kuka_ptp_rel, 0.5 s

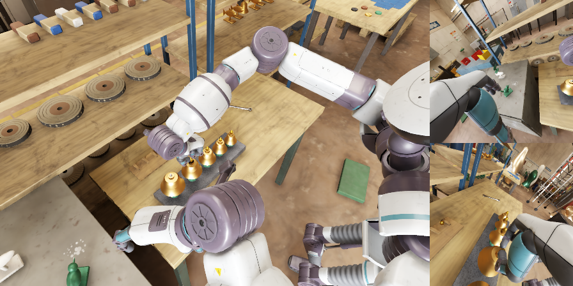R joints 133 8 -116 82 -70 106 0, 713 5 164, 1 0 -100, -41 -91 -1, 0, tips 25 43 133, 27 70 136, 9 54 80. L joints 108 75 -44 123 75 -102 54, 593 399 437, 0 -1 -100, -97 -24 0, 119, tips 21 14 152, 30 -130 154, 6 -130 154. Torso joints 436. Base. Camera 445 544 992, 20 -61 -77, -94 -34 3

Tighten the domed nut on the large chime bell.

R: PTP_REL {A1 -3.16, A2 4.02, A3 1.71, A4 -9.68, A5 23.88, A6 -7.07, A7 42.84}
R: SET_middle({middle_x 0.0, middle_y 2.0, middle_z -1.3})
L: PTP_REL {A1 0.25, A2 -0.10, A3 0.13, A4 -0.10, A5 0.08, A6 -0.22, A7 -0.07}
SET_torso({t1 -1.7})
